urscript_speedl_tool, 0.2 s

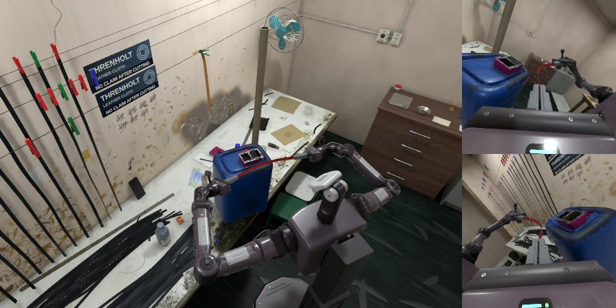R 365 1126 1155, -98 12 -18, -11 43 90, 2. L 32 1125 999, 77 12 63, 62 -42 -66, 2. Base. Camera 1706, 1 69 72, 100 -1 0

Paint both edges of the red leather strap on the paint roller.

speedl(in_tool([0.021, 0.084, 0.002, -0.63, 0.34, -0.94]), a=5) # right
rq_move(254) # right
speedl(in_tool([0.023, -0.070, 0.055, 0.59, 0.34, 0.94]), a=5) # left
rq_move(255) # left
set_base([0.000, 0.000, 0.00])
